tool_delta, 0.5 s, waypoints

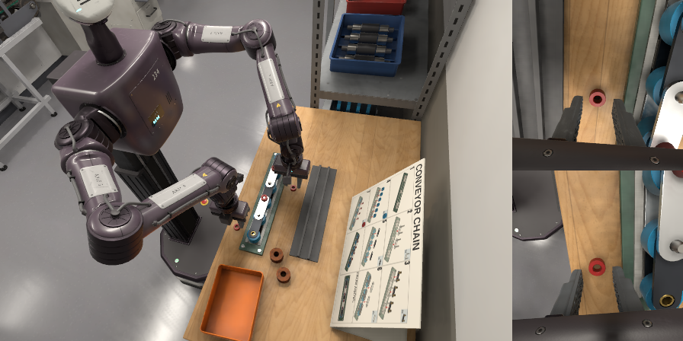R -180 904 457, 0 100 0, 95 0 -30, 34. L 19 903 597, 0 100 0, -95 0 31, 34. Base. Camera 944, -10 80 59, 99 12 0

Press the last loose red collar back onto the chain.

R501500516500500500500 L498500516 B500500500
